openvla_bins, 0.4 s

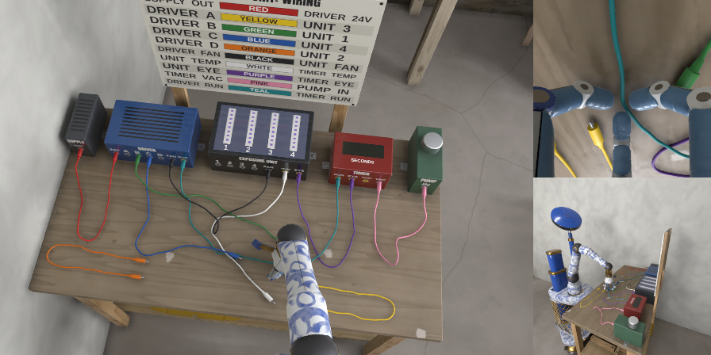R 58 252 1505, -1 42 91, 77 -58 27, 17, tips 0 -17 132, 14 8 132, -14 8 132. Base. Camera 1478, 0 -42 -91

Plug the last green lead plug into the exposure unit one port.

128 128 128 128 128 128 56 128 127 128 128 128 128 128 128 128 128 128 128
